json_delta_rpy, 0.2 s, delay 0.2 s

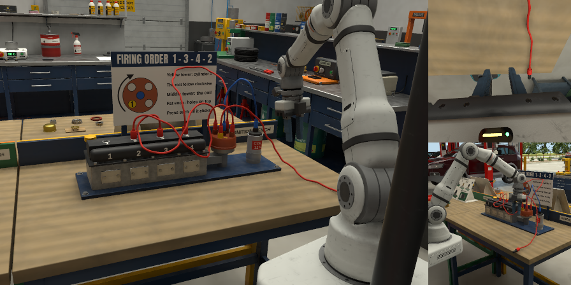R 503 -257 189, -18 -3 -98, -8 -100 5, 33. Base. Camera -302 648 559, 77 -56 -32, -58 -82 4

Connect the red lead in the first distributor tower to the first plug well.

{"arm": {"position": {"x": -15.6, "y": -22.7, "z": -17.6}, "rotation": {"roll": 0.8, "pitch": 8.1, "yaw": 0.3}}}
